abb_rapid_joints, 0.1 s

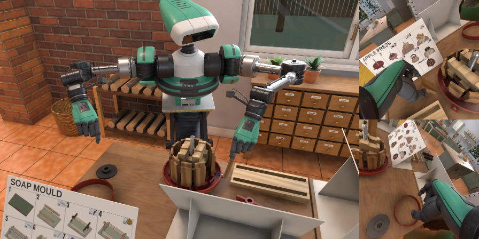R joints 96 83 -73 101 101 -69 -12, 506 -368 1052, 1 0 -100, 86 51 1, 28, tips 15 17 124, 15 77 125, 6 43 74, -10 40 66, -21 39 60. L joints 106 54 -93 99 92 -55 25, 565 134 1006, -9 -18 -98, -90 43 0, 21, tips 15 -22 124, 16 -71 125, 7 -45 63, -10 -43 56, -22 -41 51. Torso joints 234. Base. Camera 1321 -72 1598, -86 2 -51, 3 100 -2
T_ROB_R: MoveAbsJ [96.3,83.0,-72.9,101.3,100.6,-68.6,-12.2], vmax, fine, tool0;
T_ROB_R: g_MoveTo 28.0;
T_ROB_R: Set_thumb [14.7,17.0,124.4];
T_ROB_R: Set_index [15.4,76.8,125.4];
T_ROB_R: Set_middle [6.2,43.2,73.7];
T_ROB_R: Set_ring [-9.6,39.9,65.8];
T_ROB_R: Set_little [-21.4,39.0,59.5];
T_ROB_L: MoveAbsJ [105.6,53.9,-92.8,99.1,91.6,-54.5,24.7], vmax, fine, tool0;
T_ROB_L: g_MoveTo 21.2;
T_ROB_L: Set_thumb [15.0,-22.0,124.0];
T_ROB_L: Set_index [15.5,-71.4,125.1];
T_ROB_L: Set_middle [6.6,-45.0,62.8];
T_ROB_L: Set_ring [-10.1,-43.0,55.8];
T_ROB_L: Set_little [-21.7,-41.4,50.8];
Set_torso [233.6];
Set_base [0.0,0.0,0.0];

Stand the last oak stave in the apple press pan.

T_ROB_R: MoveAbsJ [96.4,83.1,-72.8,101.4,100.6,-68.6,-12.2], vmax, fine, tool0;
T_ROB_R: g_MoveTo 28.4;
T_ROB_R: Set_thumb [14.6,17.1,124.4];
T_ROB_R: Set_index [15.5,77.2,125.4];
T_ROB_R: Set_middle [6.2,43.2,73.8];
T_ROB_R: Set_ring [-9.7,39.9,65.4];
T_ROB_R: Set_little [-20.7,39.4,59.7];
T_ROB_L: MoveAbsJ [102.0,49.5,-90.8,96.5,97.0,-53.2,15.1], vmax, fine, tool0;
T_ROB_L: g_MoveTo 5.8;
T_ROB_L: Set_thumb [16.2,-37.8,120.2];
T_ROB_L: Set_index [17.3,-55.4,121.3];
T_ROB_L: Set_middle [6.6,-44.6,62.9];
T_ROB_L: Set_ring [-10.4,-42.5,56.0];
T_ROB_L: Set_little [-21.3,-41.4,50.8];
Set_base [0.0,0.1,0.0];
